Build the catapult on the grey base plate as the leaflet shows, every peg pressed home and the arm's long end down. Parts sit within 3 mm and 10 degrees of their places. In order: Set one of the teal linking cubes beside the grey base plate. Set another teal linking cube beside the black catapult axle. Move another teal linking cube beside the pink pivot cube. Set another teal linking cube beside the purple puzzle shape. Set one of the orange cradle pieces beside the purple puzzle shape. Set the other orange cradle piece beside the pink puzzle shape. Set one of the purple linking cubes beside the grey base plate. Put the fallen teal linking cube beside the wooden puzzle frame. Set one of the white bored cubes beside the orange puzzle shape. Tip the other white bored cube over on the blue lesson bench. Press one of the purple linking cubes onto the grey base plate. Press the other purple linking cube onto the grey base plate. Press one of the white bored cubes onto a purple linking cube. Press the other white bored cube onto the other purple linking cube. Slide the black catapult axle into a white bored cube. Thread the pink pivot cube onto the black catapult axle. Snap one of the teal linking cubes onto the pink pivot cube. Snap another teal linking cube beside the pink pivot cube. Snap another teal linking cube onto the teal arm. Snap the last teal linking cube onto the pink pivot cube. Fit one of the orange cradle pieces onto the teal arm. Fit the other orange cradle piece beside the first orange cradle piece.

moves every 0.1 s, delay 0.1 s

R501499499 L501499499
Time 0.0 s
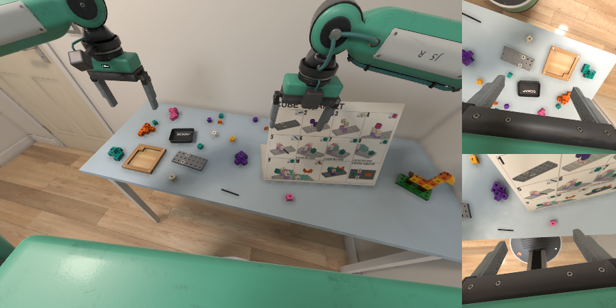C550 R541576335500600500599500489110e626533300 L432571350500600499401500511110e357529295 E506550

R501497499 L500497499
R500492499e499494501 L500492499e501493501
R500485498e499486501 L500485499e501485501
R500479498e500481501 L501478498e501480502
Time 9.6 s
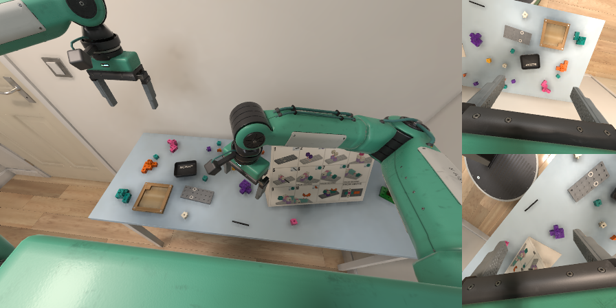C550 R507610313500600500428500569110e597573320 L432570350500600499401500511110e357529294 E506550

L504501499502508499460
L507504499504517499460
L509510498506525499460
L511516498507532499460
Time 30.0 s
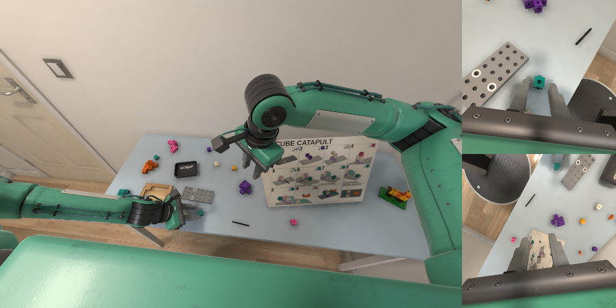C550 R514594315497600503444496583032e605561318 L464669311565572525535502406032e351580287 E506550

R538455512502532505500 L501498500
R541463512502534505500
R541469512502535506500
R541474512501535507500
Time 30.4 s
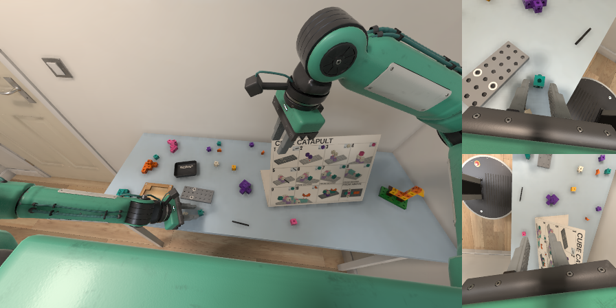C550 R530575320493599509490491599032e620552308 L464669311565572525535501406032e350579286 E506550

R541479513501535508500
R541483513501534508500
R541487513500534509500
R541490513499534510500
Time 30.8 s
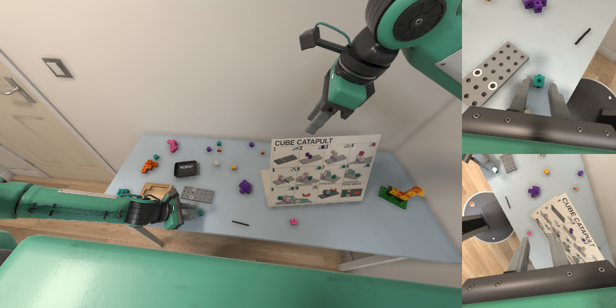C550 R547565326487598516542491590032e635550294 L464669311565572525535501406032e350580286 E506550

R541493513499534510500e525502465
R541495513499534510500
R541498512498533511500
R540501512498533512500 L500499499
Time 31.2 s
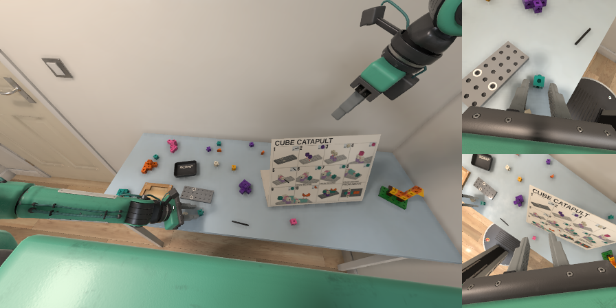C550 R565562333482596523583502556032e647551279 L464668311565572525535501406032e350579286 E506550

R540503513497533512500
R540504513497532513500
R540506513497532514500
R540508513496532514500
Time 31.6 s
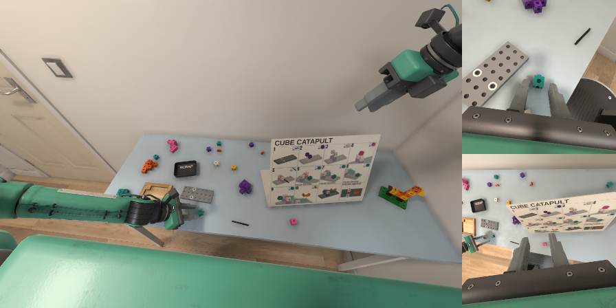C550 R583563339477593529597521509032e654555264 L464668311565572525535501406032e350579286 E506550

R540510513495532514500
R540512513495532515500
R540515513495531516500
R540517512495530516500
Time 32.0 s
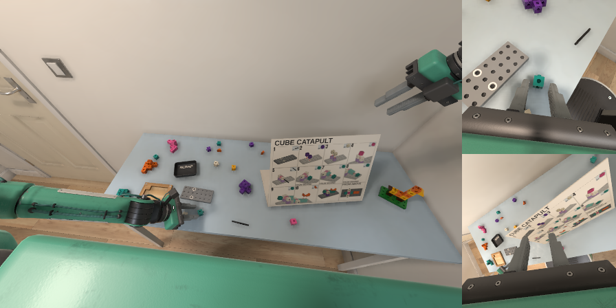C550 R601568345472590535583541461032e658558252 L464668311565572525535501406032e350579286 E506550

R540519512494530516500
R540521513494530517500
R540524513493530518500
R540526513493530518500e502501489
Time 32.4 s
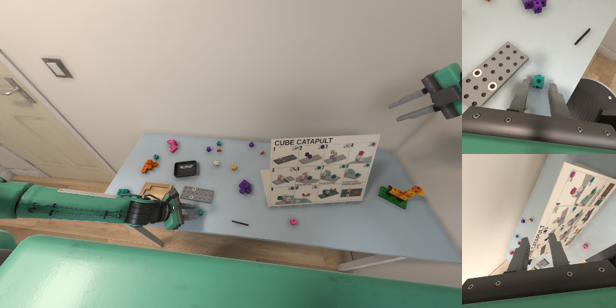C550 R619577351467585541544552427032e660560243 L464668311565572525535501406032e350579287 E506550

R541529513493529518500
R540532513492528519500
R539537512491528520500
R539540513491528520500
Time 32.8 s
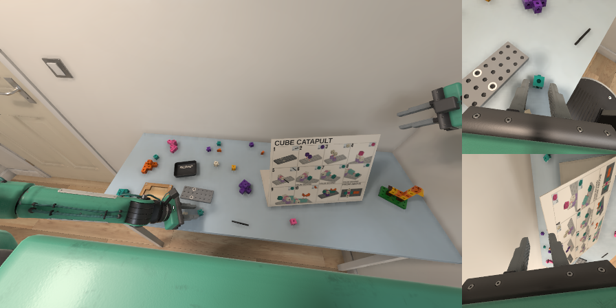C550 R637590357463580546493547412032e660562240 L464668312565572525535501406032e350579287 E506550

R537543512492526519500
R535546511492524519500
R532549510492522518500
R529551510493520516500e496515520
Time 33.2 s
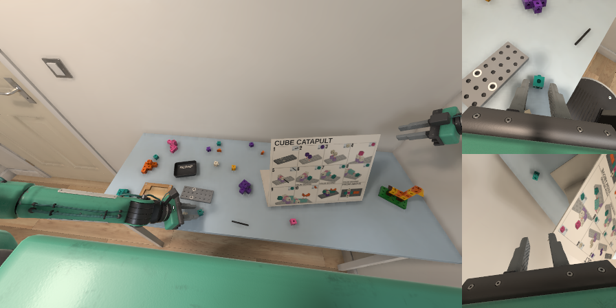C550 R654609362459575552447526419032e659566242 L464668311565572525535501406032e349579287 E506550

R524551508494517514500
R519549508495514512500
R509546509496509508500
R498541511498505504500
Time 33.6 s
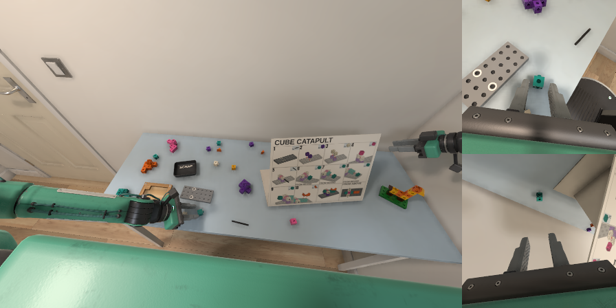C550 R665632366456571555424504435032e657573250 L464668311565572525535501406032e349579286 E506550

R490538514
R486537515
R484535516
R483532516
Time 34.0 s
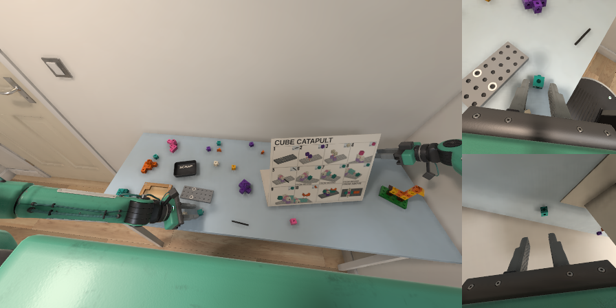C550 R662650372456570556421500438032e652583260 L464668311565572525535501406032e349579286 E506550

R482528515
R482524514e486512520
R484519511
R486515510
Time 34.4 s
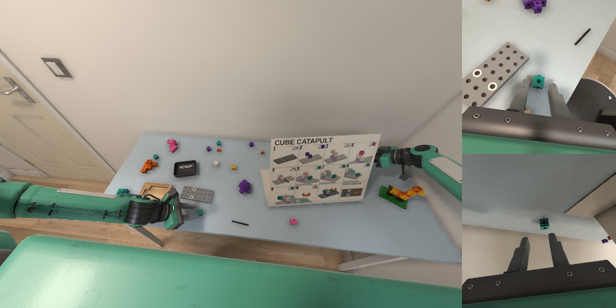C550 R655663379456570556421500438032e646591268 L464668311565572525535501406032e349579286 E506550

R491508505
R497501501
hold
hold
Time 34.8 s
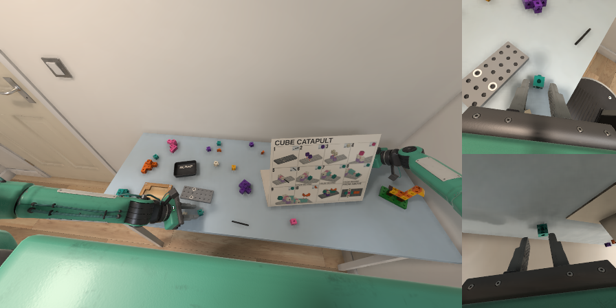C550 R651668382456570556421500438032e644593271 L464668311565572525535501406032e349579286 E506550

hold
hold
L498500499
R498498499
L499499499
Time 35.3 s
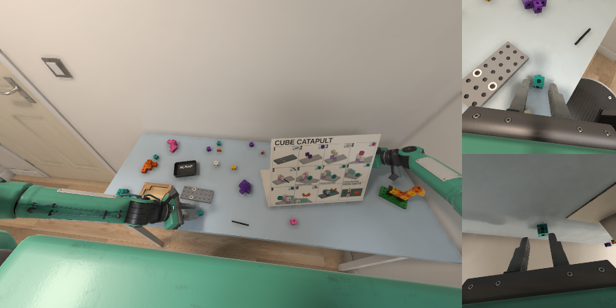C550 R651668382456570556421500438032e644593271 L463668311565572525535501406032e349579286 E506550

hold
hold
R494507504499500500500
R488515509498500500500
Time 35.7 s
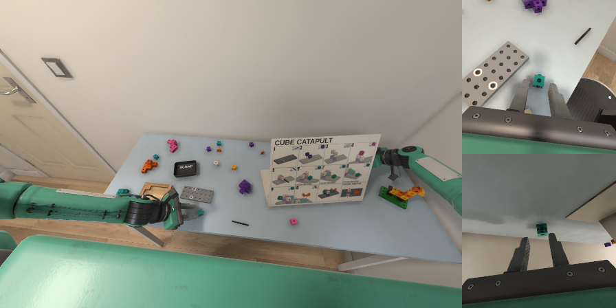C550 R651668382456570556421500438032e644593271 L463668311565572525535501406032e349579286 E506550

R486516511
R489513509
R494507504
hold
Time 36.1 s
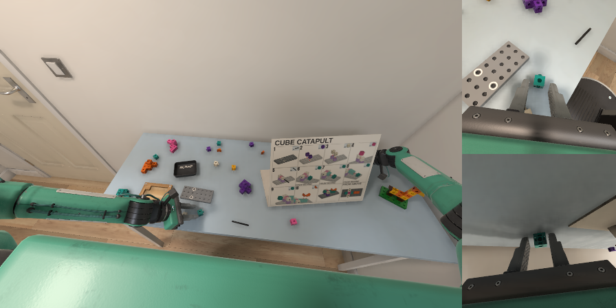C550 R646675387456571555422499438032e638597277 L463668311565572525535501406032e349579286 E506550

hold
hold
hold
R499499499500500500468
hold
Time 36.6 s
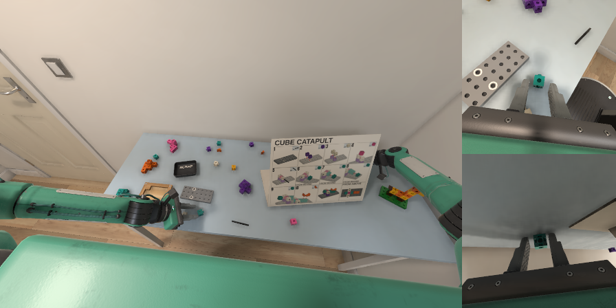C550 R646675387456571555421499438032e638597278 L463668311565572525535501406032e349579286 E506550

R499498499
hold
R501493497
R504483494
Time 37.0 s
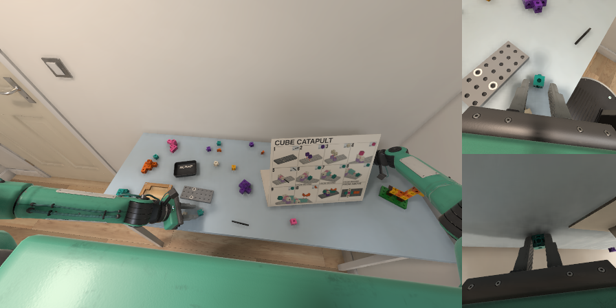C550 R646675387456571555421499438019e638597278 L463668311565572525535501406032e349579286 E506550

R511473489
R520468483
R526465480
R527462479
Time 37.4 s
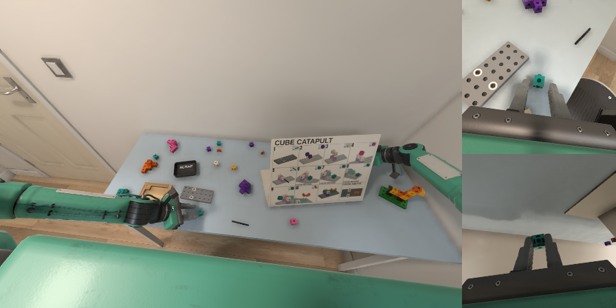C550 R653664382457572555421499438019e644592271 L463668311565572525535501406032e349579286 E506550

R524458479e516475478
R520453479e516473478
R517447480e514474476
R515446480e512476477
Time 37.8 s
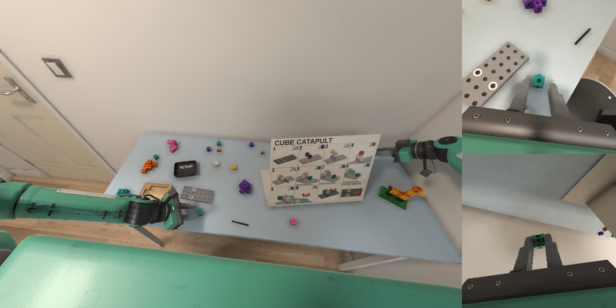C550 R662648374457571555421499439019e652582261 L463668311565572525535501406032e349579286 E506550

R512444482e510477479
R507441486e508478483
R498439490501498499500
R489439492502495497500
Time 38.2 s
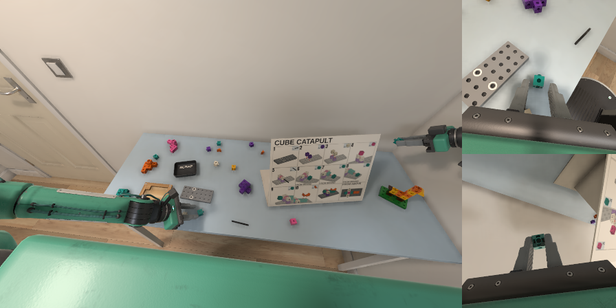C550 R667620366456571555421499438019e657571251 L463668311565572525535501406032e349579286 E506550

R478442493504491494500
R468446493506487492500
R459451493508483490500
R454457492509481489500
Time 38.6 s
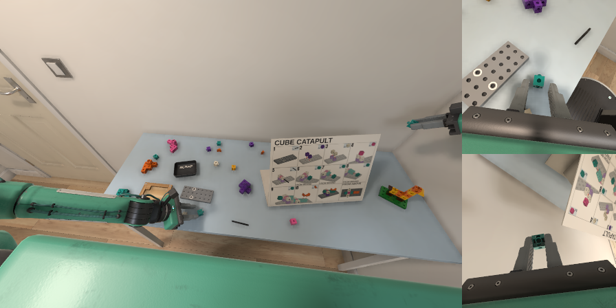C550 R657596364455572553432512427019e659564245 L463668311565572525535501406032e349579286 E506550

R449464491510479489500
R445470491511478488500
R442476490512477487500e501493500
R439481490513476487500
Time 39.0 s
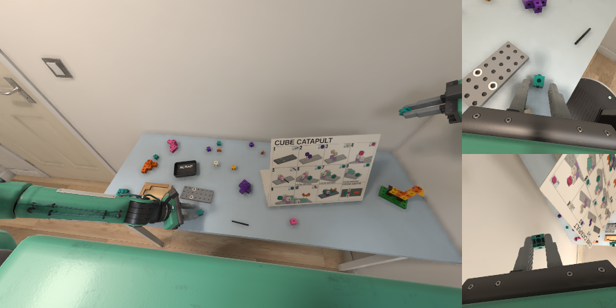C550 R634582360452573550463534414019e660561242 L463668311565572525535501406032e349579286 E506550

R439486490513475487500
R437492489513475488500
R438496489514475488500
R437500489514474488500
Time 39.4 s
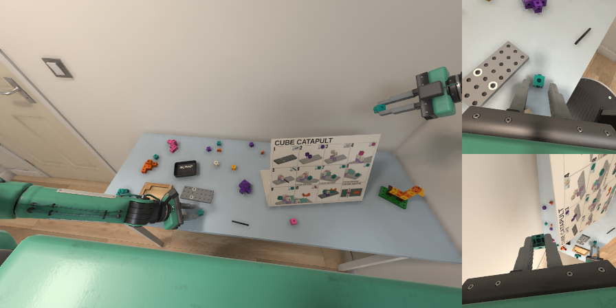C550 R608577356449573546504555417019e659560244 L463668311565572525535501406032e349579286 E506550

R437504490514475488500
R438507490514475489500
R439509489515475489500e494504524
R439512489515476490500e492505527
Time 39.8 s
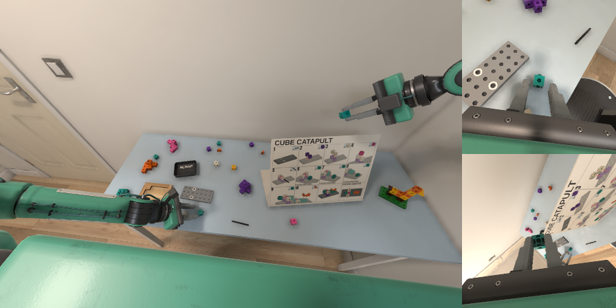C550 R580579352445573541544566439019e658563252 L463668311565572525535501406032e349579286 E506550

R440514489515476490500e489507532
R440518489515476490500e487510534
R442520490515477491500e484511536
R443522490515477492500e481514537
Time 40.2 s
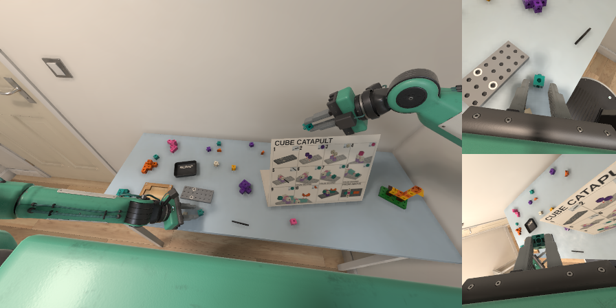C550 R554587348443573537570567477019e654566265 L463669311565572525535501406032e350579286 E506550

R444524490515477492500e480515537
R444526490515478492500e477514538
R445528490515478492500
R447529491514479493500
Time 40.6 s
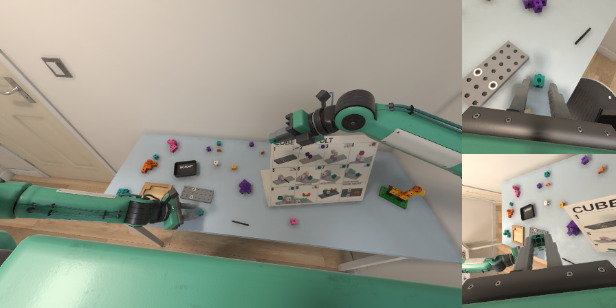C550 R529598344440573533579558517019e645571281 L463668311565572525535501406032e350579286 E506550

R449532491514480494500
R449534491515480494500
R451536491515480494500e465520529
R453537491514481495500e465519525
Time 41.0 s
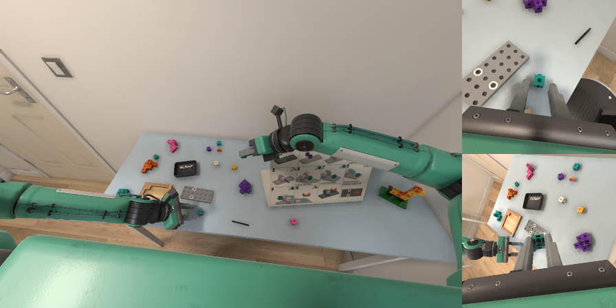C550 R506613341437572529573542553019e631580296 L464668311565572525535501406032e350579286 E506550

R455539491514482495500e464522522
R457542492513483496500e464522519
R459544492512484496500e465523515
R461546493512484496500e464524512
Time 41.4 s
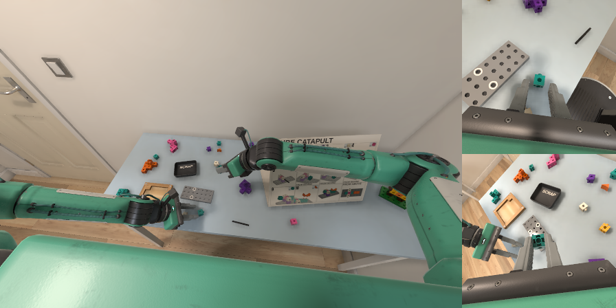C550 R486631338435571526557524578019e616590306 L464668311565572525535501406032e350579286 E506550

R464548493512485497500e466525508
R468549494511487497500e468524505
R474545495509490498500e472520503
R481539496507492498500
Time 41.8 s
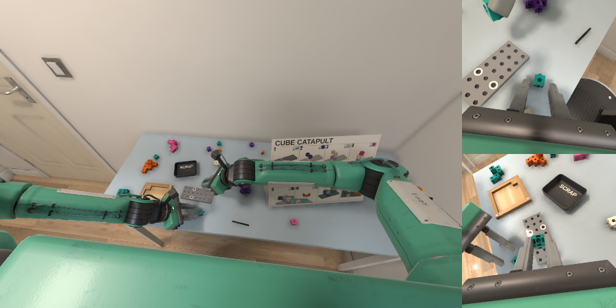C550 R471653335433571523539507592019e600600310 L464668311565572525535501406032e350579286 E506550

R488532497505494499500
R493525498503497500500
R497517499501499500500
R499507499
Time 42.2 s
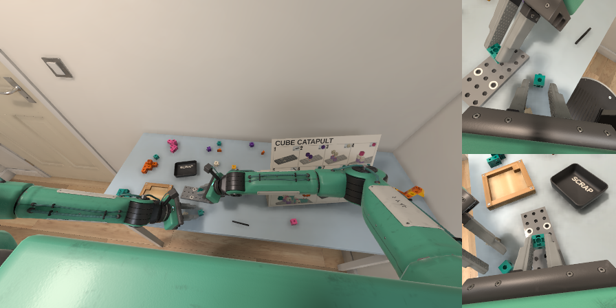C550 R465666334432570522532500595019e593607309 L464668311565572525535501406032e350579286 E506550

hold
hold
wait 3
R502499499
hold
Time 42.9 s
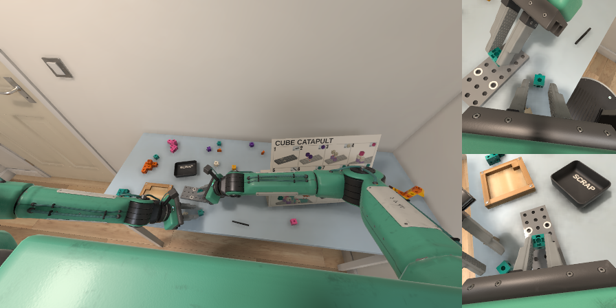C550 R465667334432570522532501595019e592608309 L464668311565572525535501406032e350579286 E506550

R502499499
hold
hold
R500503500502500499500
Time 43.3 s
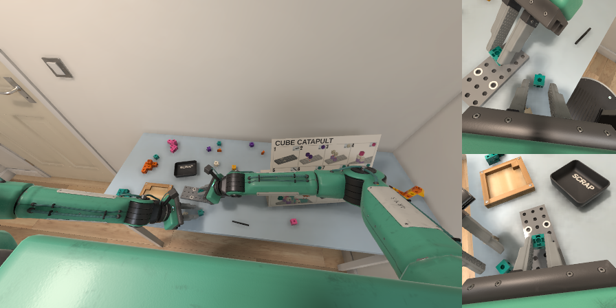C550 R466667334432570522532501595019e592608309 L464668311565572525535501406032e350579286 E506550

R499506502503500498500
R500507501
R501506500
R501504500
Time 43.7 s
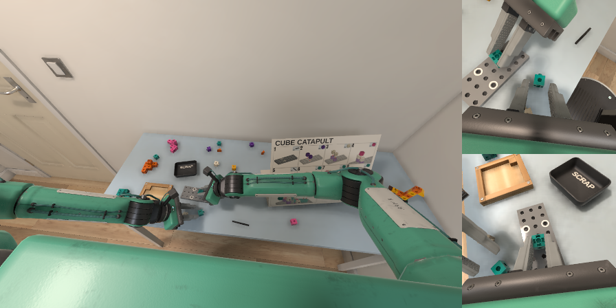C550 R465670335433571524532498595019e591609308 L464668311565572525535501406032e350579286 E506550

hold
R501499499
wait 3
R501499498
R501500498
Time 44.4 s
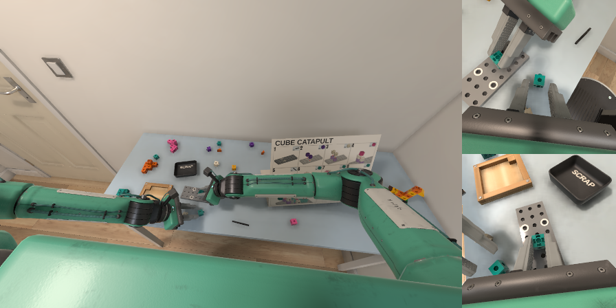C550 R465671335434571524532498595019e591610308 L464668311565572525535501406032e350579286 E506550

hold
hold
R500500500
hold
R501500499
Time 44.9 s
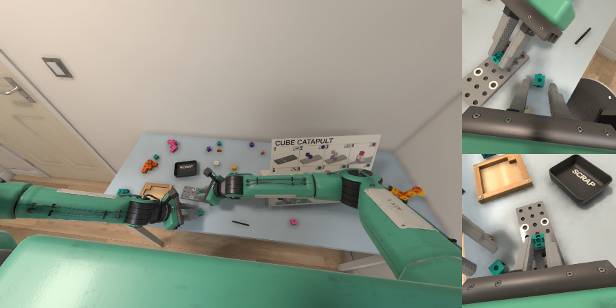C550 R465671335434571524532498595019e591610308 L464668311565572525535501406032e350579286 E506550

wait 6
R500501499
hold
hold
R501501499500502501500
